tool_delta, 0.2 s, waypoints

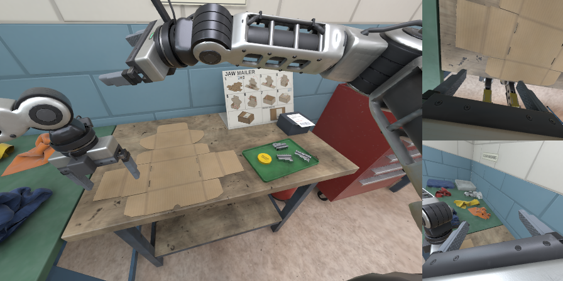R -191 55 342, -92 19 33, 21 -47 86, 110. L -263 318 224, 8 100 2, 97 -9 23, 110. Base. Head -13 39. Camera 446, 0 63 77, 100 0 0

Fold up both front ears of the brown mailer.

R410489485498463547500 L500500500 B500500500 E500500
